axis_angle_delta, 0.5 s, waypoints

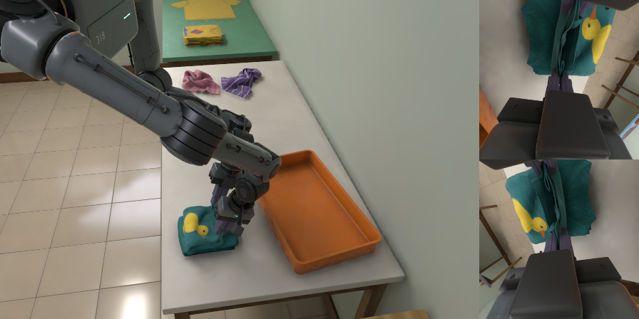R 330 -73 84, -42 3 -91, 87 32 -39, 9. L 292 31 84, -30 -30 -91, -87 -31 39, 7. Base. Camera 507 -782 933, -13 76 -63, 98 18 0

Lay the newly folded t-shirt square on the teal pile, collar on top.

right position: 0.6 0.2 -0.6; rotation: -0.29 0.96 -0.01 3.0; gripper: 0.4
left position: 0.6 0.1 -0.6; rotation: -0.34 0.94 -0.01 2.9; gripper: 0.5
base: 0.0 0.0 0.0
